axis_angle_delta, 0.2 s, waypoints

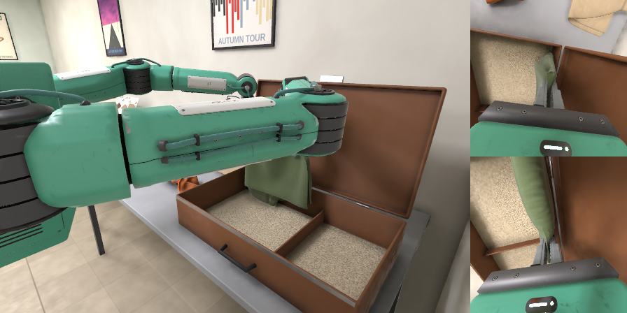R 783 -175 1063, 15 0 -99, 99 -1 15, 7. L 782 21 1067, 15 0 -99, 99 -1 15, 8. Base. Camera 64 -590 1345, 67 66 -35, 70 -72 -1

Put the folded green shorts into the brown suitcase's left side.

right position: 0.8 0.0 -2.0; rotation: -0.44 -0.81 0.39 0.2; gripper: 0.5
left position: 0.8 -0.1 -2.1; rotation: -0.13 -0.95 0.29 0.3; gripper: 0.4
base: 0.0 0.0 0.0
